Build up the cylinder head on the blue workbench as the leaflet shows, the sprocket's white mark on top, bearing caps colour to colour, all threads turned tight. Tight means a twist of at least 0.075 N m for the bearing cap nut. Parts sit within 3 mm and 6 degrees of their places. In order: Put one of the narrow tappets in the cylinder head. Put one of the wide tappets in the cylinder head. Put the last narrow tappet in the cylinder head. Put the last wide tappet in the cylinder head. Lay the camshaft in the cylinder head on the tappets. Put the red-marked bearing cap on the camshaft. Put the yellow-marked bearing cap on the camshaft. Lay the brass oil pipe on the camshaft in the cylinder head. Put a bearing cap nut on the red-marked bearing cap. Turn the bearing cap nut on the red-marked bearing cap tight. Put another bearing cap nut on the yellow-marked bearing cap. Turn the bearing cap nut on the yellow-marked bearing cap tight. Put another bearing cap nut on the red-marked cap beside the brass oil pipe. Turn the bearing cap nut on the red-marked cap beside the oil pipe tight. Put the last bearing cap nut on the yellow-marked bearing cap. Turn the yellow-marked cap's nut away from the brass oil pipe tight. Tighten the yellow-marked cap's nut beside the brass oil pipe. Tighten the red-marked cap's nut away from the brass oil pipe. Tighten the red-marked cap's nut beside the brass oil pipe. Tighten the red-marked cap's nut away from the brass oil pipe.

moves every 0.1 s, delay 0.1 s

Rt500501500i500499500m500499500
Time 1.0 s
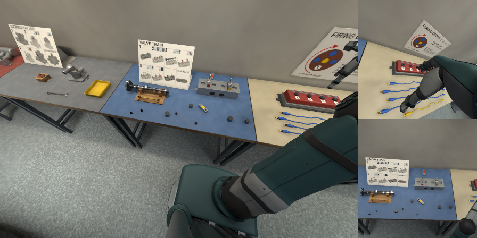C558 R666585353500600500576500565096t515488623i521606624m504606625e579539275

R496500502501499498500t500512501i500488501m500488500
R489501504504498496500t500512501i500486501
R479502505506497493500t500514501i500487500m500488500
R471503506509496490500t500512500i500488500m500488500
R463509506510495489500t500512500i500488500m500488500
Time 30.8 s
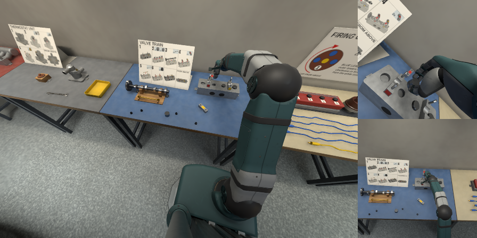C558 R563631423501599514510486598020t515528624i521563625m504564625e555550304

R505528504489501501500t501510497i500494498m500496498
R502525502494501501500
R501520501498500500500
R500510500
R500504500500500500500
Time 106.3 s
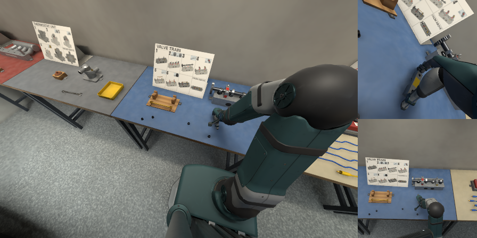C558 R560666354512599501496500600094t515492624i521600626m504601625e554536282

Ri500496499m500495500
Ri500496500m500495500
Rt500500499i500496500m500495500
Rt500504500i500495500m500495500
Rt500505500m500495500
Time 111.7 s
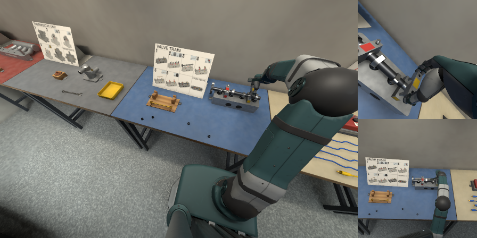C558 R617633390511599497530500595071t515502624i521588625m504588625e570543291

R500505500
R500505500
R500506500
R500506500
R500506499
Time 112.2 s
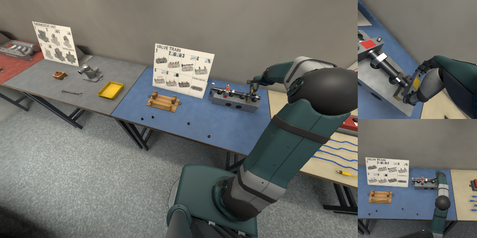C558 R617636390511599497530500595071t515502624i521588625m504588625e571544292

R500505499
R500505500
R500506500
R500506500
R500505500
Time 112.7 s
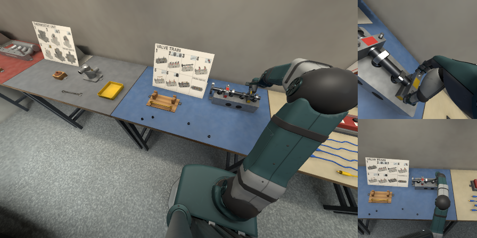C558 R617640390511599497530500595071t515502624i521588625m504588625e571545293

R500505500
hold
R500501500
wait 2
Rt500509500i499494500m500496499
Rt500501500i500499500m500499500
Rt500498500i500502500m500502500
Rt500496500i500504500m500504500
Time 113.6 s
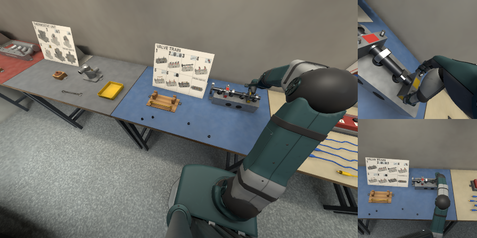C558 R617642390511599497530500595073t515501624i521589625m504589625e572546294

Rt500493500i500510500m500510500
hold
Rt500498500i500505500m500505500
hold
R500495500
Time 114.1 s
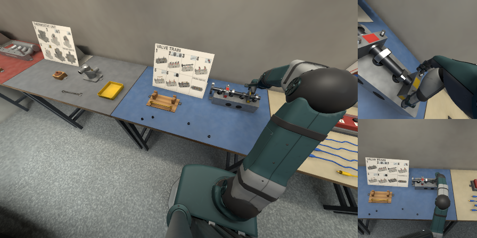C558 R617642390511599497530500595089t515494624i521599625m504598625e572546294

R500486500
R500478500
R500476499
R500482499
R501491500
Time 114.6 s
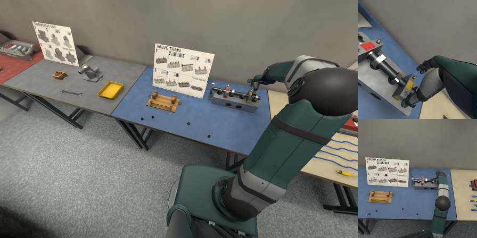C558 R617633390511599497530500595088t515495624i521599625m504598625e570544291

hold
R500500500
hold
R495497500501499499500t500511500i500489500m500490500
R487493500503498499500t500512500i500488500m500488500
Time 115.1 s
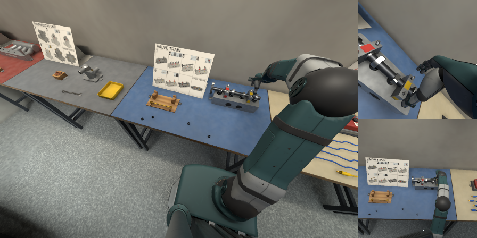C558 R616632390511599497530500595088t515495624i521598625m504598625e570543290

R477491499507497498500t500511500i500489500m500488500
R469492497511496496500t500511500i500489500m500488500
R464496497515496495500t500512500i500488500m500488500
R461499497518496496500t500511500i500489500m500488500
R456500497516496499500t500510500i500488500m500488500
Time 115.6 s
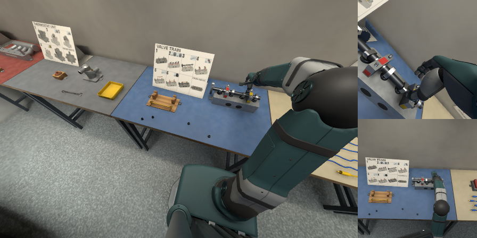C558 R603628389517597516524480595048t515515625i521578626m504578626e564538283

R450501497512495502500t500509500i500487500m500488500
R445502499507495506500t500510500i500491500m500492500
R443503499504496509500t500510500i500494500m500494500
R443503500502496510500t500502499i500496499m500498499
R443504500501496511500t500503500i500498500m500498500
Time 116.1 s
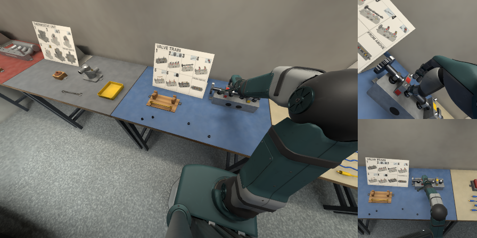C558 R576629388508594533519466592019t515529625i521563626m504563626e556534277

R443505500501497512500t500504499i500496499m500498499
R443505500501497513500t500502500i501500500m500499500
R443506499501497513500t500504499i500498499m500498499
R443507499500497513500t500500501i500502500m500500501
R443507500500497513500
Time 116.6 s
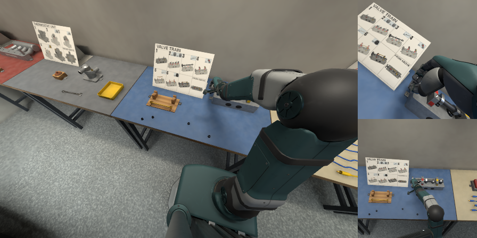C558 R546632388486593535521468592013t515532624i521560625m504561625e551534277

R443507500499497513500
R443508500497498513500
R444509500493498512500m500500499
R447508501489498509500t500500499
R453507502485498506500
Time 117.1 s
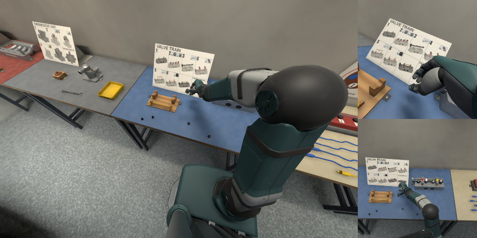C558 R517636388464589527523480595015t515532625i521562625m504562625e545536281

R460506502482499503500
R466506502481499500500
R469506502480499499500
R470505502481499497500
R472506502481499497500
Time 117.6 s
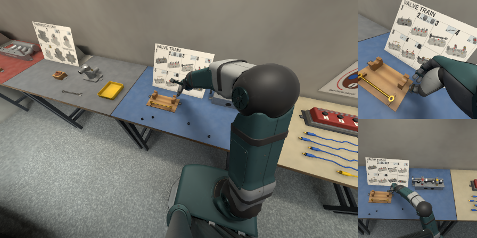C558 R498639388462592496522513597015t515532624i521562625m504562625e538540289

R473506502481499496500
R472507502481499495500
R472508502482499494500
R471510502482498494500
R469512502483498493500
